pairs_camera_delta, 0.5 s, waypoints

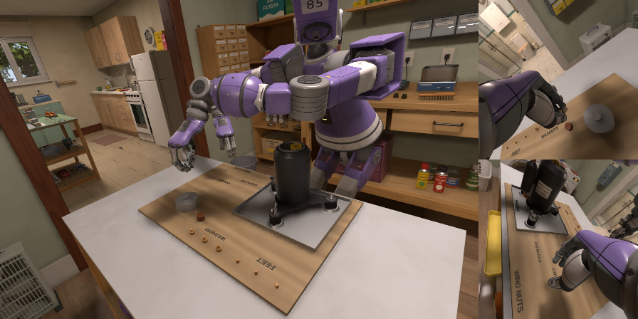R -32 -28 933, 13 91 40, 13 39 -91, 29, tips 15 25 125, 24 69 126, 7 69 126, -10 40 66. L -155 19 716, 13 91 39, 67 -37 64, 7, tips 16 -35 124, 24 -56 125, 6 -57 125, -11 -43 55. Base. Camera 454, -13 -91 -40

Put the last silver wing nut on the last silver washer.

R: position x=+0 y=+0 z=+0 rotation rx=+0.0 ry=+0.0 rz=+0.1 grip=-1 thumb thumb_x=+0 thumb_y=+0 thumb_z=+0 index index_x=+0 index_y=+0 index_z=+0 middle middle_x=+0 middle_y=+0 middle_z=+0 ring ring_x=+0 ring_y=+0 ring_z=+0 | L: position x=+0 y=+0 z=+0 rotation rx=+0.1 ry=-0.1 rz=+0.0 grip=-7 thumb thumb_x=+3 thumb_y=-14 thumb_z=-5 index index_x=-2 index_y=+7 index_z=-3 middle middle_x=+0 middle_y=+7 middle_z=-3 ring ring_x=+0 ring_y=+0 ring_z=+0 | base forward=-1 left=+62 turn_left=+9.0
